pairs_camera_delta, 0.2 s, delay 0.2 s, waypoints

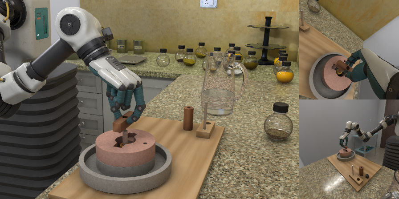R -55 37 747, -1 96 29, 92 12 -36, 15, tips 15 33 124, 23 63 125, 7 63 125, -10 43 56, -22 42 51. Base. Camera 404, 1 -95 -30

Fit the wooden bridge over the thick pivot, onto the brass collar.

position x=+0 y=+5 z=+0 grip=-15 thumb thumb_x=+1 thumb_y=+11 thumb_z=-3 index index_x=-1 index_y=-5 index_z=-2 middle middle_x=+0 middle_y=-5 middle_z=-2 ring ring_x=+0 ring_y=+0 ring_z=+0 little little_x=+1 little_y=-1 little_z=+1 | base forward=+0 left=+0 turn_left=+0.0
